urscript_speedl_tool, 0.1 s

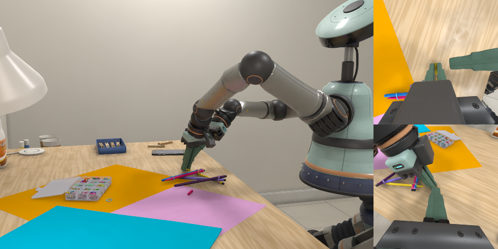R 27 358 1467, -61 62 -49, -62 1 78, 0. L -1 399 1436, -24 91 32, 80 0 61, 7. Camera 417, 0 17 98, 100 0 0

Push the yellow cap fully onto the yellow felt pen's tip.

speedl(in_tool([0.000, 0.000, 0.000, 0.00, 0.00, 0.00]), a=5) # right
rq_move(255) # right
speedl(in_tool([-0.027, -0.004, -0.017, 0.00, 0.08, -0.05]), a=5) # left
rq_move(242) # left
